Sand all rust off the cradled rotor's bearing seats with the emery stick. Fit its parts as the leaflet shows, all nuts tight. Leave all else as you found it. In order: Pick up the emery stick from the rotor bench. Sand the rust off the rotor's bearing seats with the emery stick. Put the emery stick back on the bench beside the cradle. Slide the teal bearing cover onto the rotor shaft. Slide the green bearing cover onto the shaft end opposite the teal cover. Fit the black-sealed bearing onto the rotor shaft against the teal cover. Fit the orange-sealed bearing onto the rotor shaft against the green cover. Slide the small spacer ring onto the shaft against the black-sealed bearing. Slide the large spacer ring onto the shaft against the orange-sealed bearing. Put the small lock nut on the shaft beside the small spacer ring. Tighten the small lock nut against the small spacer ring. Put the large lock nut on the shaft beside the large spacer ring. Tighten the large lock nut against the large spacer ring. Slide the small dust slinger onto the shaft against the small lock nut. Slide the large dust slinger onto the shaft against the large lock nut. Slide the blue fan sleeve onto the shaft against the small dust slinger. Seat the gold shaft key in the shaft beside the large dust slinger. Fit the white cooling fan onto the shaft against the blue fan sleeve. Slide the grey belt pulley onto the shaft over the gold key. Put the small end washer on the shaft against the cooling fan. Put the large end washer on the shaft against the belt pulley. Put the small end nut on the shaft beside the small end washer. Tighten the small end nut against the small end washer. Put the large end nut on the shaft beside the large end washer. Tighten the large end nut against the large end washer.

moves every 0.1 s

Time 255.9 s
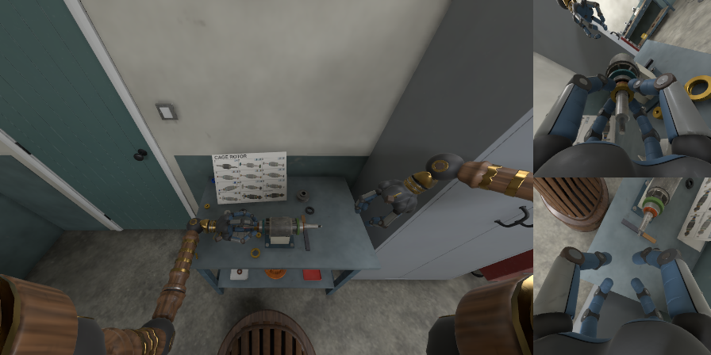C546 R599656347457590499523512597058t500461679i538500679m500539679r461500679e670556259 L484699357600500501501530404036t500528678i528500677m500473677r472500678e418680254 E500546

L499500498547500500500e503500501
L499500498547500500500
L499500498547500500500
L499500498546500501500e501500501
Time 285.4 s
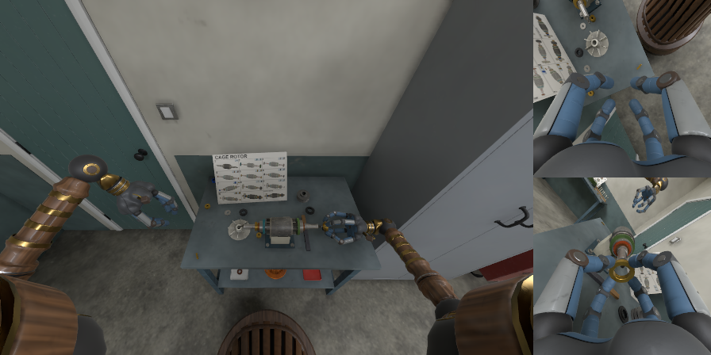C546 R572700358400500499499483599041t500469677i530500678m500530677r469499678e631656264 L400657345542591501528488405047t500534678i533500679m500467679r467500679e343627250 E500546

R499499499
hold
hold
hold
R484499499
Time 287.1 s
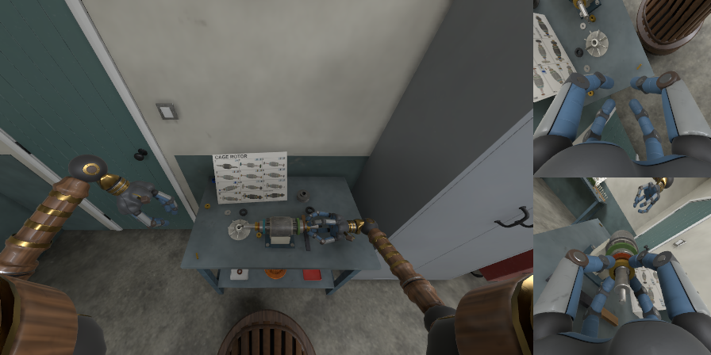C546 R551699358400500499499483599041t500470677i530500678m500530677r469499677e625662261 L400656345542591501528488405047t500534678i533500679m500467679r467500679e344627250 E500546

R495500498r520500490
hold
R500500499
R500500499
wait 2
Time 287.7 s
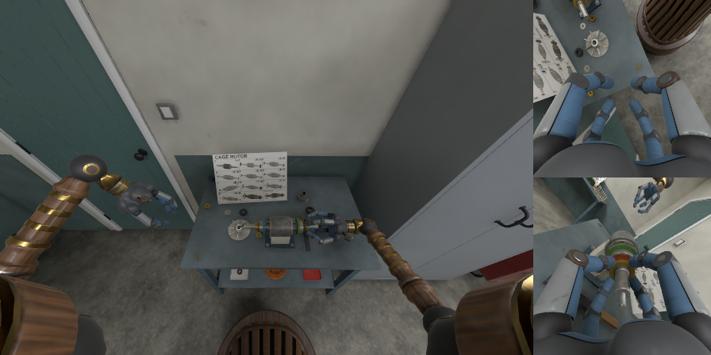C546 R549699358400500499499483599041t500470677i530500678m500530678r470500677e624662261 L400656345542591501528488405047t500534678i533500679m500467679r467500679e343627250 E500546

R499500499
R498500499
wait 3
R499500499493500500500
R499500499483500500500e507494505
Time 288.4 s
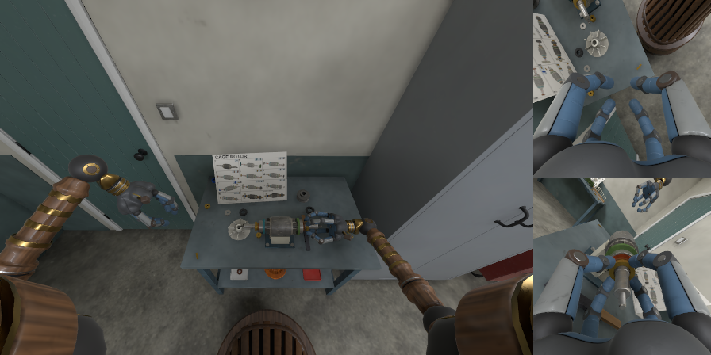C546 R549699358400499499499490600041t500470677i530500678m500530678r470500677e624662261 L400656345542591501528488405047t500534678i533500679m500467679r467500679e343627250 E500546

R499500499468499500500
R499500499454499500500t500512495i481499491m499483492r519499491e516486510
R499500499448500500500
R498500498448500500500e518483511
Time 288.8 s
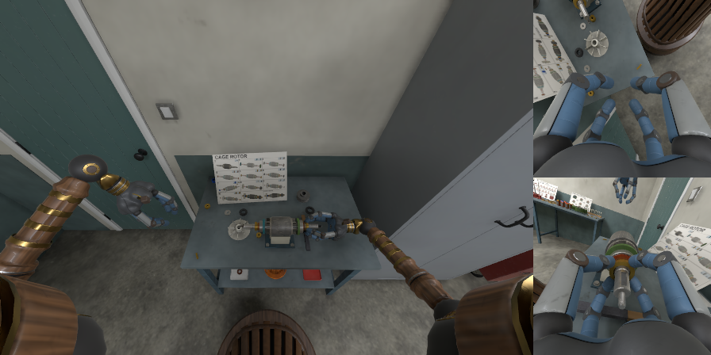C546 R549699358400499499499547589041t500469677i530499678m500530677r470499677e630657264 L400656345542591501528488405047t500534678i533500679m500467679r467500679e343627250 E500546

R498500498448500500500
R499500499447500499500e517480514
R498500499448499499500
R498500499448500500500e515479518
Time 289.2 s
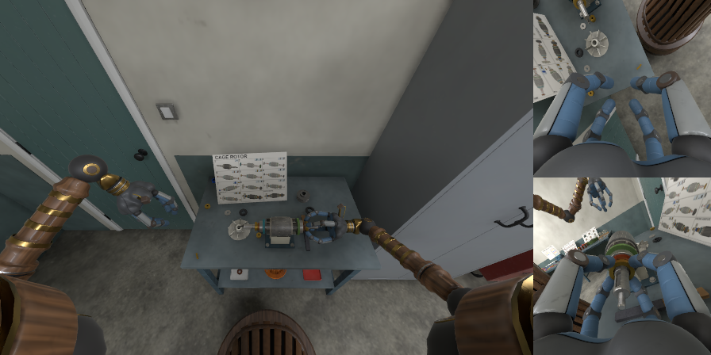C546 R549699358400499499499598520041t500469677i530499678m500530677r470499677e638649269 L400657345542591501528488405047t500534678i533500679m500467679r467500679e343627250 E500546

R498500499448500500500
R498499498448500500500e513479519
R499499499448500500500
R498499499448499500500
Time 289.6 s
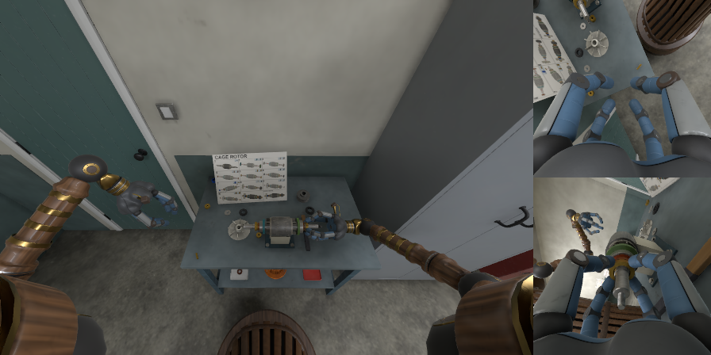C546 R549699357400499499500583444041t500469677i530500678m499530677r469499677e644639276 L400656345542591501528488405047t500534678i533500679m500467679r467500679e343627250 E500546

R498499499450499499500t500512494m501484493e505486515
R498499499452500499500e502494508
R498499499453500500500e500499503
R498500499453500500500i482499491m500485493r518500491e498501502
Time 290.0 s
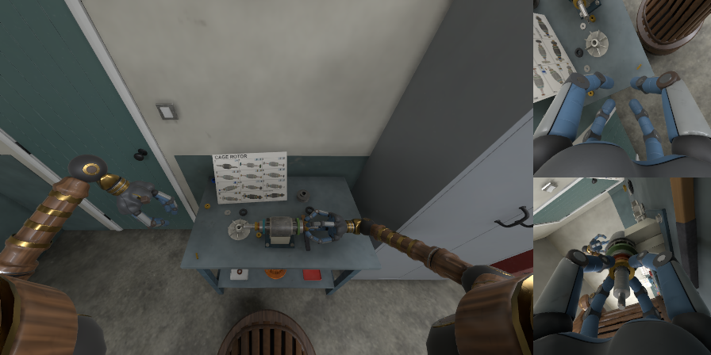C546 R549699357400499499501524403041t500469677i530500678m500530677r469499677e645635280 L400656345542591501528488405047t500534678i533500679m500467679r467500679e343627250 E500546

R499500499465500500500t500506497i491500496m500493497r509500496e497503500
R499500499485500500500t500499500i500500501m501500500r501500500e497506498
R499500499498500500500i501500500m500501500r499500500e496508496 L500500499
R499499499503500500500t500498500i502500500m500501500r499500500e495509495
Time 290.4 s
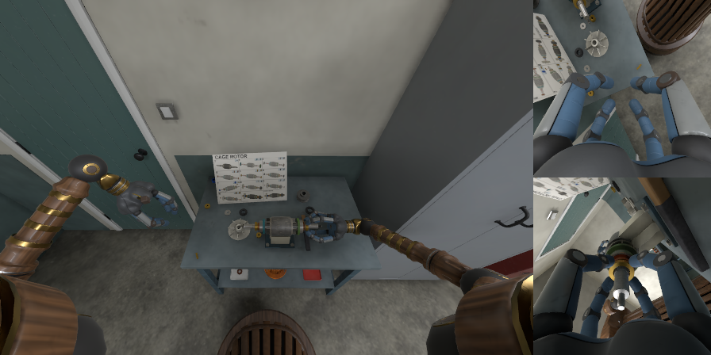C546 R549699357400499499501502400044t500468677i531500678m500532678r467499678e645637278 L400656345542591501528488405047t500534678i533500679m500467679r467500679e343627250 E500546

R499499499517500500500t500498500i502500500m500502500r499500500e493512492
R500499499536500500500t500497500i503500500m500503500r498500500
R501499499547500500500t500499500
R500500499550500500500t500499500i503500500m500503500r498500500e486521486
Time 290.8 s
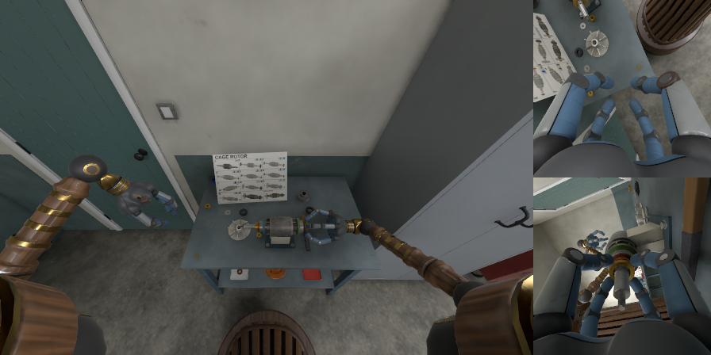C546 R549699357400500499501554416050t500465678i534500678m500535678r465499678e641644272 L400657345542591501528488405047t500534678i533500679m500467679r467500679e343627250 E500546

R500500499550500500500t500499500i503500500r498500500
R500499499550500500500t500498501i503500501m500503501r498500501e484519488
R501499499550501500500t500497501r498501501
R500499499550500500500e483517491
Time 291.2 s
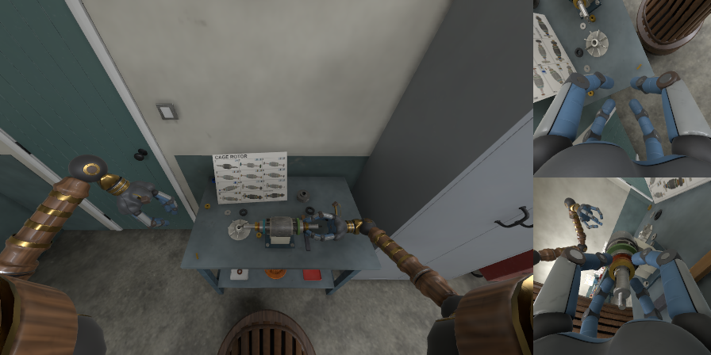C546 R549699357400500499500595468054t500463678i537500679m499537679r463499679e634653265 L400657345542591501528488405047t500534678i533500679m500467679r467500679e343627250 E500546

R500500499550500500500i501500500r499500500
R500500499550500500500r499500500e483516495
R500500499550500500500
R500499500550500500500e483513497
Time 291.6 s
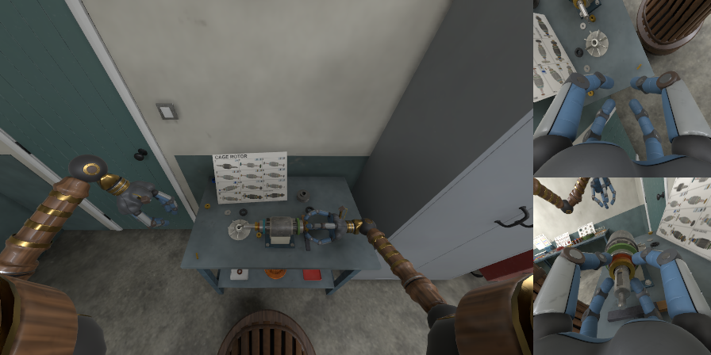C546 R549699357400500499500586551056t500462678i538500679m499538679r462500679e627660261 L400656345542591501528488405047t500534678i533500679m500467679r467500679e343627250 E500546

R500499499550500500500
R501499499550499500500e483511499
R500500499550499500500
R500500499550500500500e485510499
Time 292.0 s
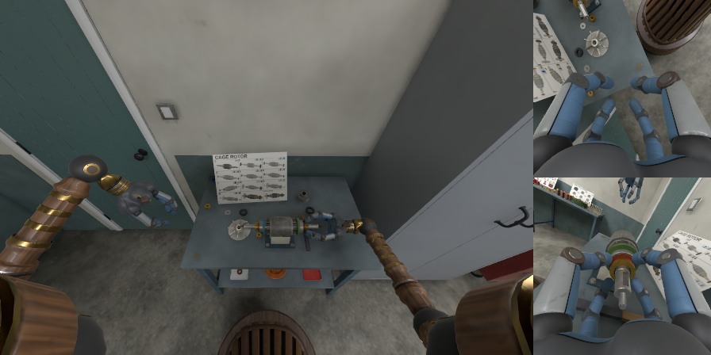C546 R549700357400500499499526596056t500462678i538500679m499538679r462500679e619666260 L400657345542591501528488405047t500534678i533500679m500467679r467500679e344627250 E500546

R500499499550500500500
R501499499550500500500e487508500
R500499499550500500500
R501499499549500500500e488506501
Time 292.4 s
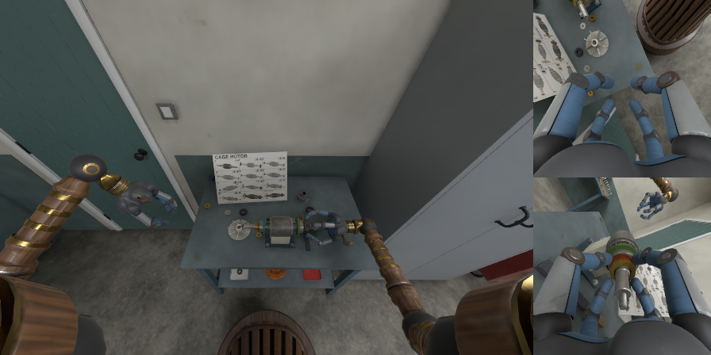C546 R549699358400499499500452588056t500462678i538500679m499538679r462500679e612670258 L400656345542591501528488405047t500534678i533500679m500467679r467500679e344627250 E500546

R500499499537500500500
R500500499517500500500
hold
hold
hold
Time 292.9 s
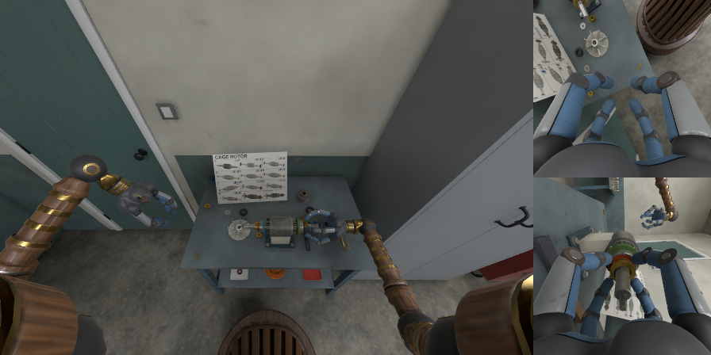C546 R549699358400499499500432574056t500462678i538500679m499538679r462500679e610671258 L400656345542591501528488405047t500534678i533500679m500467679r467500679e344627250 E500546

hold
R501499499520500500500
R501499499541500500500t500501500i498500500m501498500r502500500e492503502
R500500499548500500500t500507500i492500500m501492500r508500500
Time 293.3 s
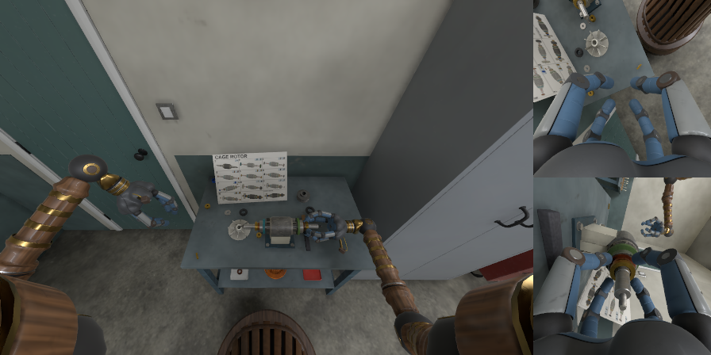C546 R549699358400499499500414550055t500462678i538500679m500537679r462500679e608672258 L400656345542591501528488405047t500534678i533500679m500467679r467500679e344627250 E500546

R500500498546500500500t500511500i489500500m500489500r511500500e491503502
R500499498531500500500t500501500i497500499m500497499r503500499
Rt500502498i493500496m501492496r507500496
R500500499500500500500t500508494i485500491m501484491r515501491
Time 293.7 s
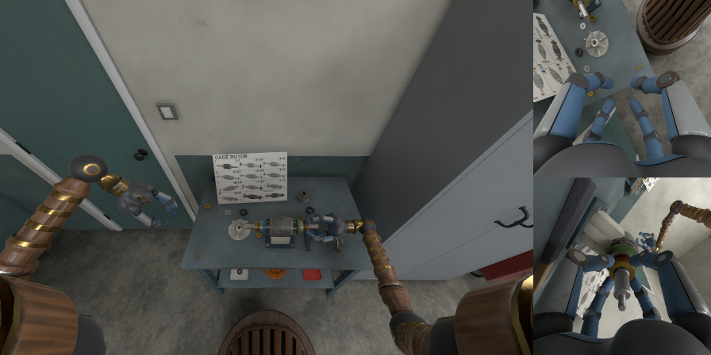C546 R549699357400499499501400507044t500468678i531500678m499532679r468499678e605673258 L401657345542591501528488405047t500534679i533500679m500467679r467500679e344627250 E500546

R501500499496500500500t500513493i480500489m501479489r521501489
R501500499481500500500t500511495i481500490
R502500499463500500500t500510496r519500491e510496501
R502500499454500500500t500509496i481502491m499481491
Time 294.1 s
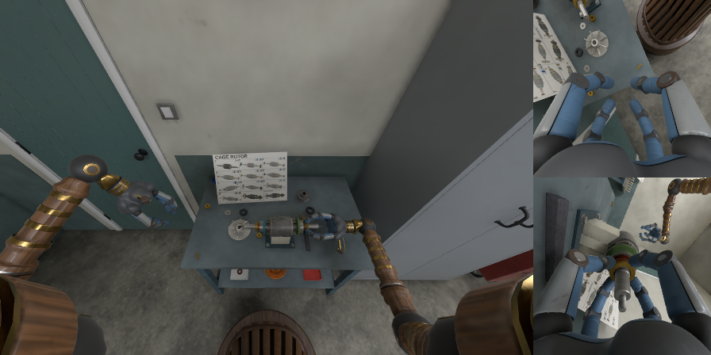C546 R549699358400499499500406535041t500470677i530499677m500531678r470500677e607673258 L401657345542591501528488405047t500534678i533500679m500467679r467500679e344627250 E500546

R502500499452500500500e513494501
R502500499452500500500
R502500499452500500500e514492502
R502500499451500500500
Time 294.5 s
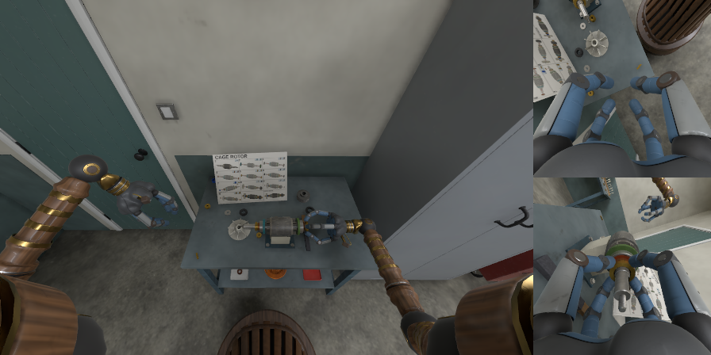C546 R549699358400500499499461592041t500470677i531499677m500531678r470500677e612670259 L401657345542591501528488405047t500534678i533500679m500467679r467500679e344627250 E500546

R502500499450500500500e516491503
R502500499449500500500
R502500499449500500500e517490504
R502500499449500500500
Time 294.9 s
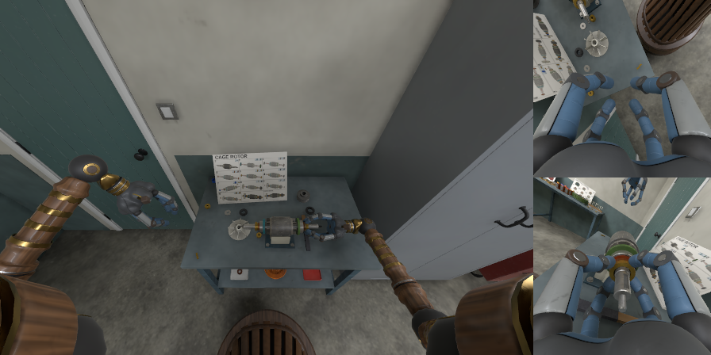C546 R549699358400500499499536593041t500470677i531499677m500531678r470500677e618666260 L401657345542591501528488405047t500534678i533500679m500467679r467500679e344627250 E500546

R502500499449500500500e517488505
R501500499449500500500i481503491m498481491r518499492
R501500499450500500500e518486507
R501500499450500500500
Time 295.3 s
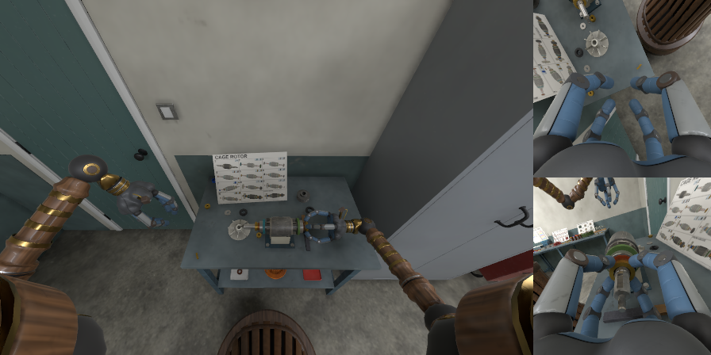C546 R548699358400499498499591542041t500469677i531499677m500531678r470499678e626661262 L400657345542591501528488405047t500534678i533500679m500467679r467500679e344627250 E500546

R501500499450500500500e518485508
R501500499449500499500
R501500499450500499500e517483511
R501500499450500500500
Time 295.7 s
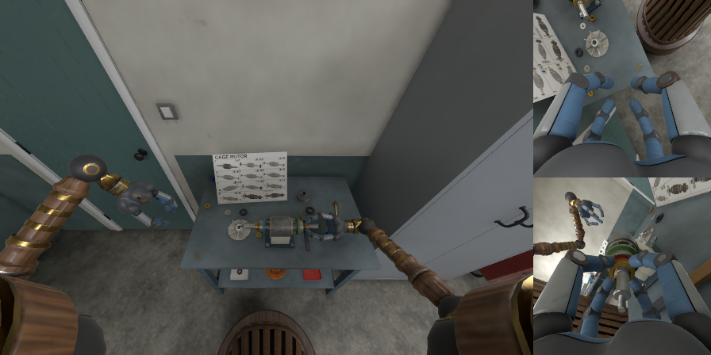C546 R548699358400500498500597476041t500469677i530499677m499530677r469499678e633654266 L400656345542591501528488405047t500534678i533500679m500467679r467500679e344627250 E500546

R501500499450500500500e516481513
R501500499450500500500
R501500499450500500500e515479515
R501500499450500499500
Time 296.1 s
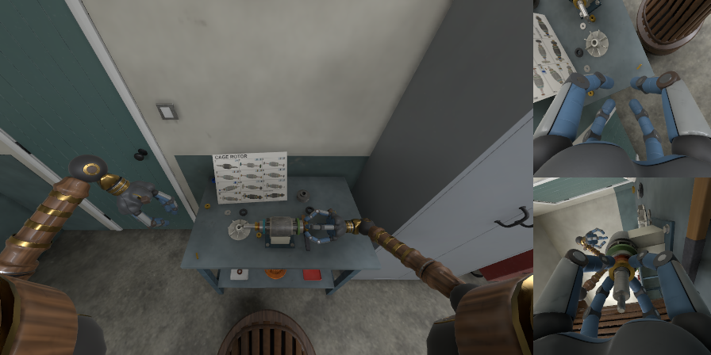C546 R548699358400499499500553415041t500469677i530499677m499530677r469499678e640646271 L400657345542591501528488405047t500534678i533500679m500467679r467500679e344627250 E500546

R501499499450500499500
R501499499462500500500t500505498i491502496m500491496r510500496
R501500499482500500500t500499500i500499500m500499500r501500500
R501500499497500500500i501500500m500501500r499500500e498503500
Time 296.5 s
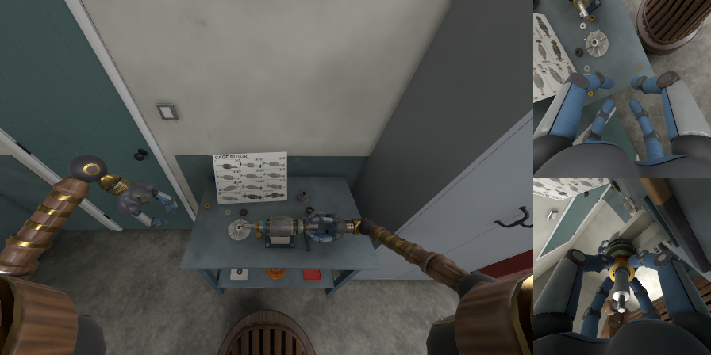C546 R549699357400499499501501400044t500468677i531499678m499532678r468499679e643640276 L400657345542591501528488405047t500534678i533500679m500467679r467500679e343627250 E500546

R501499499503500500500t500498500i501500500m500501500r499500500e495508495
R501499499515500500500i502500499m500502499r499500499e493512492
R500499499534500499500t500498499r498500499
R500500499546500500500t500498500i502500500m500502500
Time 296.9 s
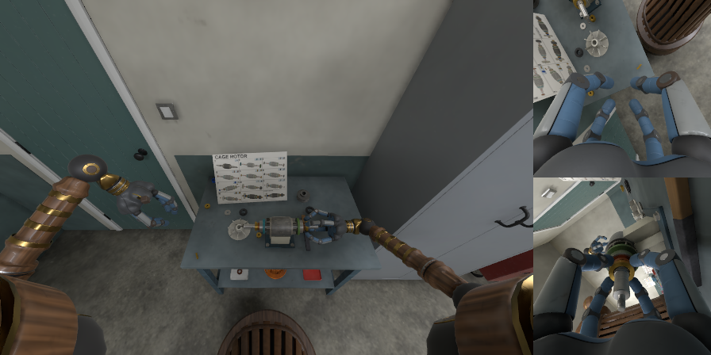C546 R549699357400500499501536407048t500466677i533499677m499534677r466499678e641645271 L400656345542591501528488405047t500534678i533500679m500467679r467500679e343627250 E500546

R500499499550500500500t500499500m500501500e484520488
R500500499539500500500t500499501i503500501m501503501r497501501
R500499499519500500500t500498501i503501501m501503501
Rt500497501i503501501m501503501
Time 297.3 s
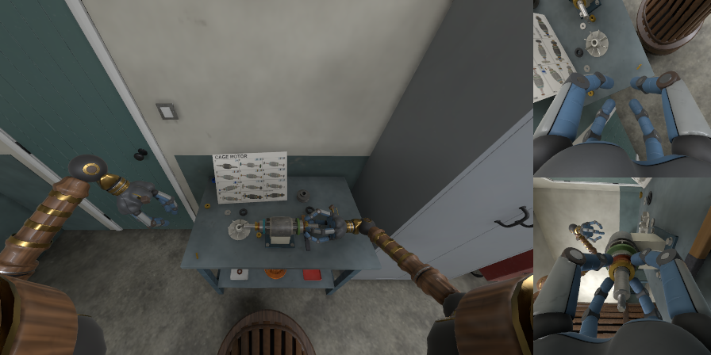C546 R549699358400500499500573432053t500464678i536500678m500536678r463499678e636652267 L400656345542591501528488405047t500534678i533500679m500467679r467500679e343627250 E500546

Rt500498501
R501500499i502500501
R501500499511500500500m500501500r499500500
R500499499531500500500i501500500e489510495
R500499499545500500500
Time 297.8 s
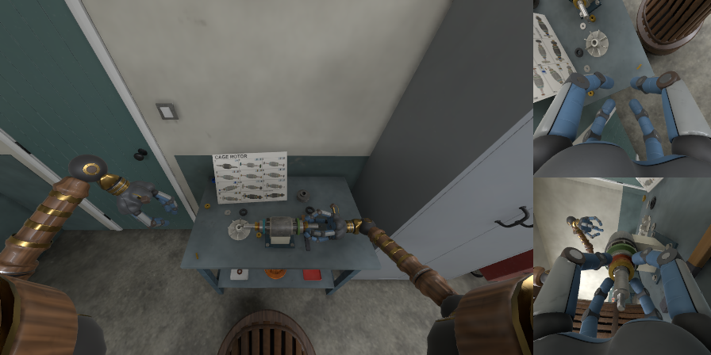C546 R549699357400500499500581442056t500462679i538500679m500538679r463499679e634654265 L400656345542591501528488405047t500534678i533500679m500467679r467500679e343627250 E500546

R500499499550500500500t500499500e483516493
R500500499551500500500
R500500499550500500500e482514495
R500499499550500500500
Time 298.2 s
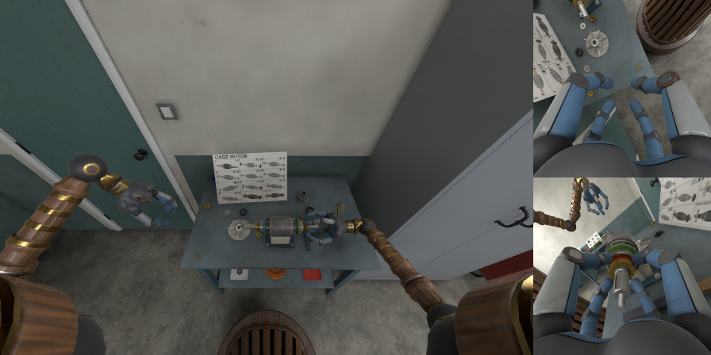C546 R549699358400500499500599514057t500462679i538500679m500538679r462499679e626661261 L400656345542591501528488405047t500534678i533500679m500467679r467500679e344627250 E500546

R501499499550500500500e483512497
R500500499550500500500
R500500499550500500500e485510500
R500499499550500500500
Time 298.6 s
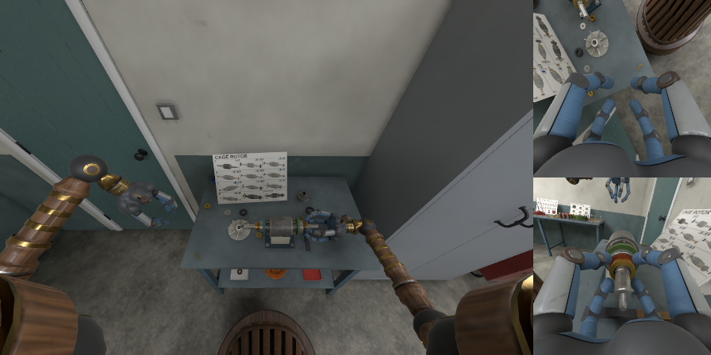C546 R549700358400500499499562579057t500461679i538500679m500538679r462499679e618666259 L400657345542591501528488405047t500534679i533500679m500467679r467500679e344627250 E500546

R501499499550499500500
R500499499550500500500e487507502
R500500499550500500500
R501499499550500500500
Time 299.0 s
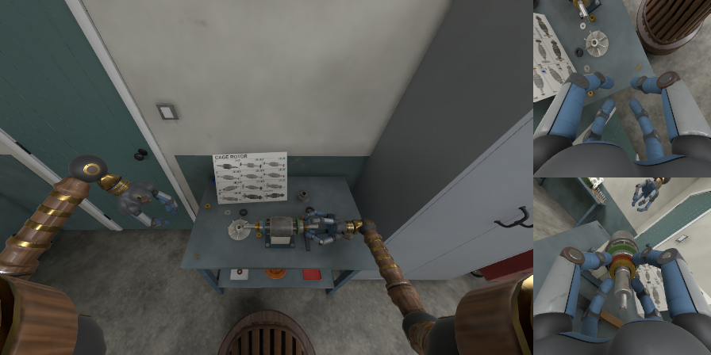C546 R549700357400499499499480598057t500461679i538500679m500538679r462499679e612670258 L401657345542591501528488405047t500534678i533500679m500467679r467500679e344627250 E500546

R500499499549500500500e489506502
R500499499548500500500
R500500499547500499500e491504502
R500500499547500500500t500504500i496500500m500496500r504501500
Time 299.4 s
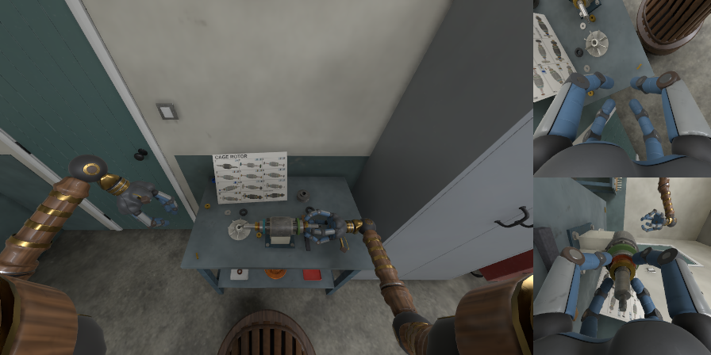C546 R549699358400499499500425566057t500461679i538500679m500538679r462499679e606673258 L400657345542591501528488405047t500534678i533500679m500467679r467500679e344627250 E500546

R501499499548500500500t500510500i490500500m500490500r509501500e492503502
R500499498542500500500t500511500i489500500m500489500r511500500
R501499499523500500500t500503499i495500498m500495498r505500498
Rt500504497i491500495m501490495r510500495
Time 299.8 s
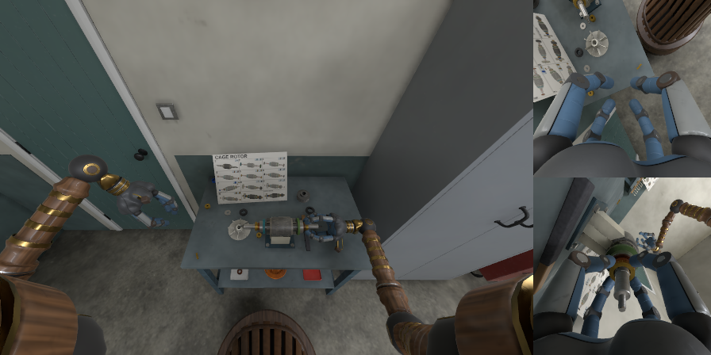C546 R549699358400499499501400507043t500469679i531500679m499532680r468500679e603674259 L401657345542591501528488405047t500534678i533500679m500467679r467500679e344627250 E500546

R500500499498500500500t500510493i484500490m501482490r517501490
R501500499491500500500t500512493i481500490m501480489r519501490e508497500
R501500499474500500500t500511495m500481490e515494500
R502500499458500500500t500510495
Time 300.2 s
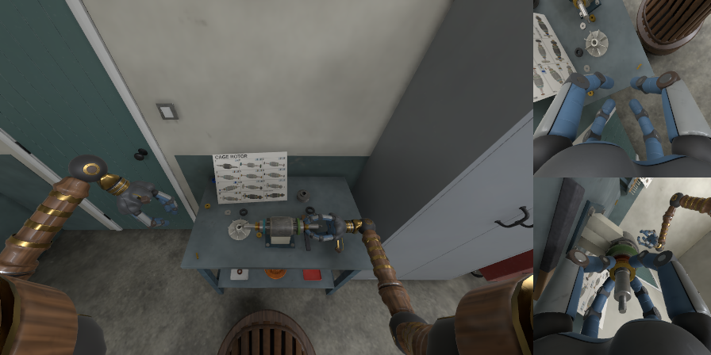C546 R549699358400499499500403525040t500470677i530500677m501531678r470500677e606673259 L401656345542591501528488405047t500534678i533500679m500467679r467500679e344627250 E500546

R502500499452500500500e513493501
R502500499451500500500
R502500499451500500500e514493502
R502500499451500500500
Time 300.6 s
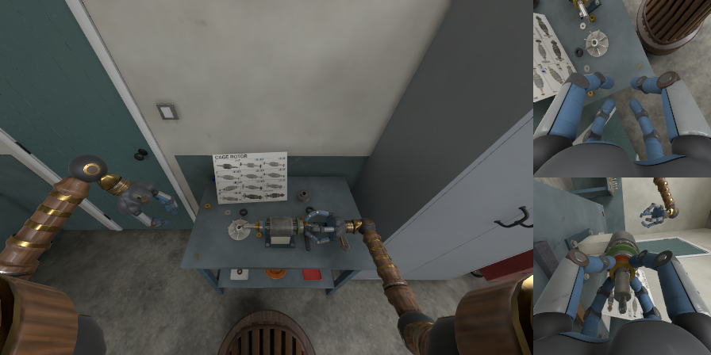C546 R548699358400500499499444583041t500470677i530500677m501531678r470501677e611670259 L401657345542591501528488405047t500534678i533500679m500467679r467500679e344627250 E500546

R502500499451500500500e515492503
R502500499450500500500
R502500499449500500500e517490504
R502500499449500500500m498482491r517499492
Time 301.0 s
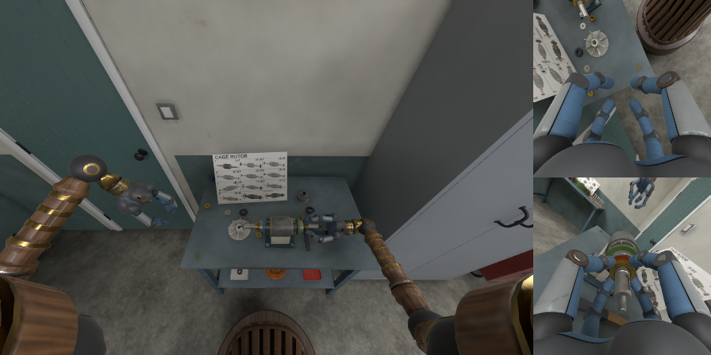C546 R548699358400500499499516599041t500470677i530499677m501531677r470500677e617667259 L401657345542591501528488405047t500534678i533500679m500467679r467500679e344627250 E500546

R502500499449500500500e517488505
R502500499449500500500
R502500499450500500500e518487507
R501500499450500500500
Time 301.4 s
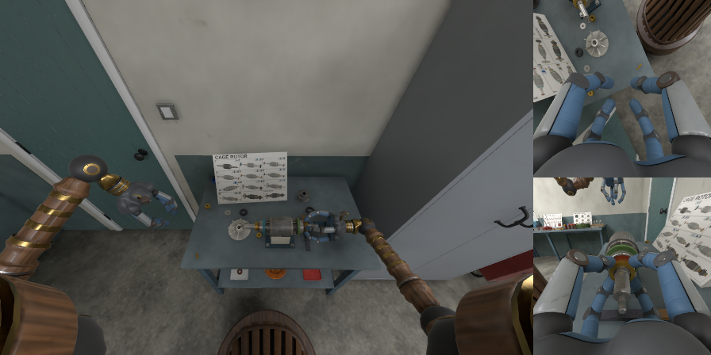C546 R548699358400499499499580560041t500470677i530499677m500530677r470500677e624662261 L401657345542591501528488405047t500534678i533500679m500467679r467500679e344627250 E500546

R501500499449500500500e518485508
R502500499451500500500
R502500499469500500500
R502500499489500499500
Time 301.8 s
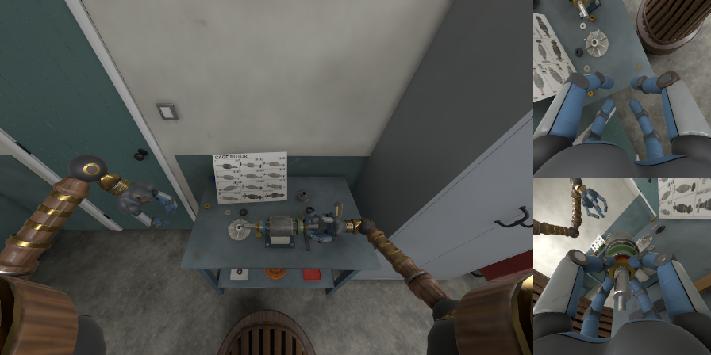C546 R548699358400499499499600499041t500470677i530499677m500530677r470499677e630657264 L400657345542591501528488405047t500534678i533500679m500467679r467500679e344627250 E500546

R502500499498500499500
hold
R502500499498501500500
R501500499481500500500e507492505
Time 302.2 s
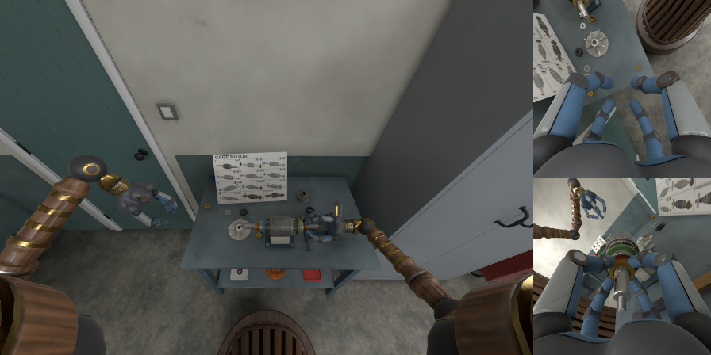C546 R548699358400500499500600497041t500470677i530499677m500530677r470499677e631656264 L401657345542591501528488405047t500534678i533500679m500467679r467500679e344627250 E500546

R501500499462500500500
R501500499452500500500e517482513
R501500499450500500500
R501500499450500500500e516479516
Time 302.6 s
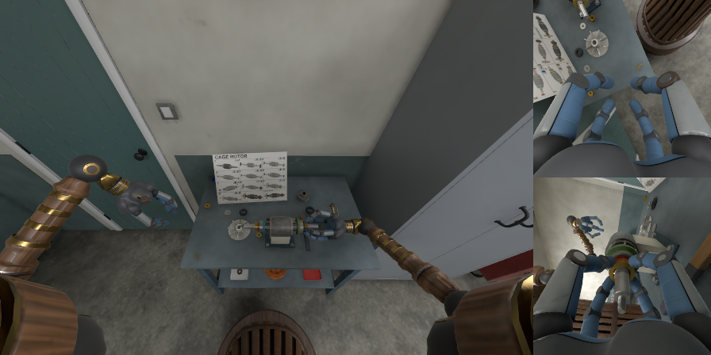C546 R548699358400499499500582443041t500470677i530499677m500530677r470499677e637650269 L400656345542591501528488405047t500534678i533500679m500467679r467500679e343627250 E500546

R501500499449500500500
R501500499449500500500
R501500499452500499500t500509496i486501494m500486494r515501493
R501500499470499499500t500503499i495500498m500495498r506500498
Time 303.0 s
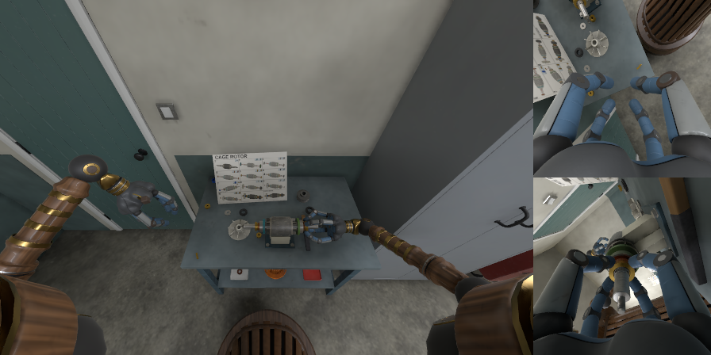C546 R548699358400499499501511401041t500470677i530500677m499530677r469499677e643641275 L400657345542591501528488405047t500534678i533500679m500467679r467500679e344627250 E500546

R502500499t500499500i501500500m500501500r500499500
R502500499501500500500t500499500i501500500r499500500e496506496
R501500499506501500500t500498500i502500500m500501500r499500500e494510492
R500499498522500500500t500498500i502500500m500502500r499500500
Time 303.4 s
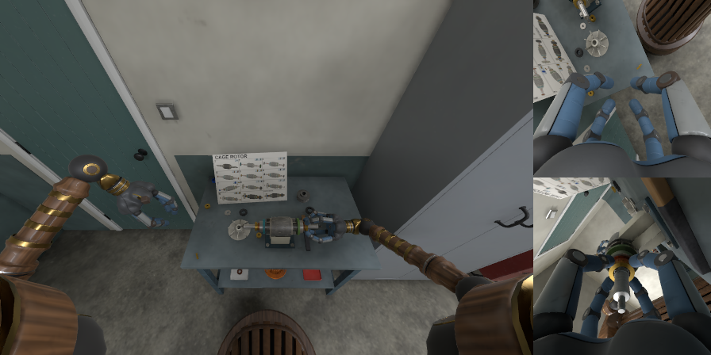C546 R548699357400500499501503400045t500468678i531500678m499532678r467499678e642642274 L400657345542591501528488405047t500534678i533500679m500467679r467500679e344627249 E500546

R500499499540500500500t500497500i503500500r499500499
R500500499549500500500r499500499
R500500499551500500500t500500499e484520488
R500499499550500500500
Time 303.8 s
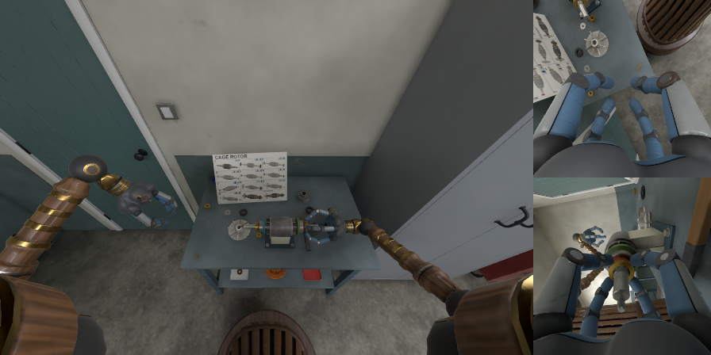C546 R548700357400500499501567426049t500465677i534500678m499534678r466499677e636651268 L400657345542591501528488405047t500534678i533500679m500467679r467500679e343627250 E500546

R500499499550500500500t500499501i502500501m501502500r498501501
R500499499550500500500t500498501m501503500r498501501e483517492
R500499499550500500500t500497502i503500501r497501501
R500499499550500500500t500498501m500502501e483514495
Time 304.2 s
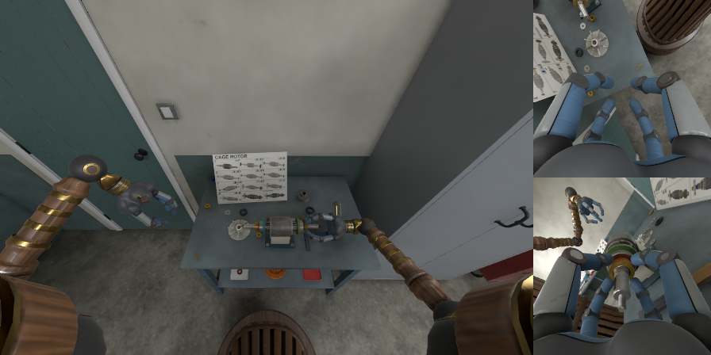C546 R548699358400500499500599483052t500464678i536500678m500536678r464500678e629658263 L400656345542591501528488405047t500534678i533500679m500467679r467500679e344627250 E500546

R500500498550500500500m500502501
R501500499550500500500t500499500e483513497
R500500499550499500500i501500500r499500500
R500499499550499500500e484511500
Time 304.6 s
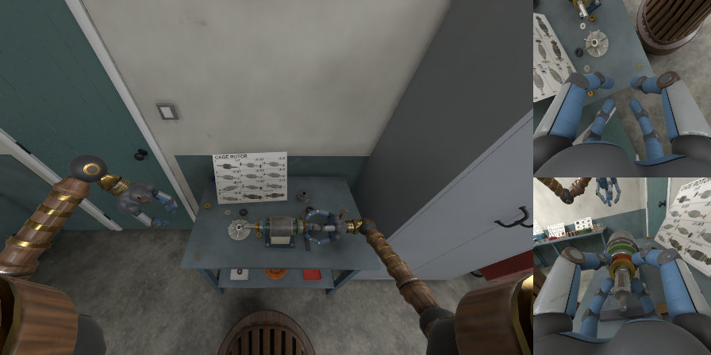C546 R549699358400500499500583556056t500462679i537500679m500538679r463500678e621664260 L400657345542591501528488405047t500534678i533500679m500467679r467500679e344627250 E500546

R500499499550500500500
R500499499547500500500e486508500
R500500499543500500500e493503502
R501500499544500500500e495502502
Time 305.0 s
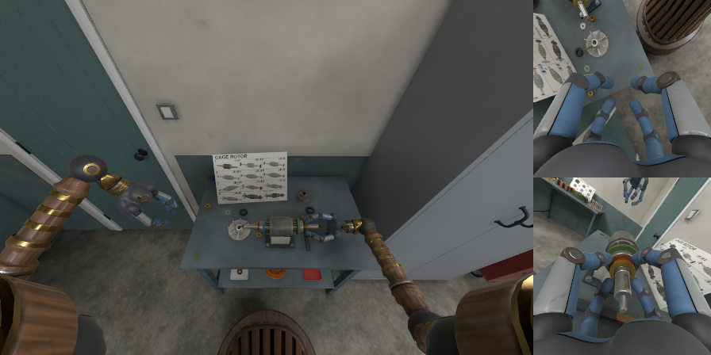C546 R548699357400500499499524597056t500462679i538500679m500538679r462500679e616668259 L401657345542591501528488405047t500534678i533500679m500467679r467500679e344627250 E500546

R501499499547500500500
R501499499548500500500e488507501
R500500499548500500500
R500500499548500500500e489505502
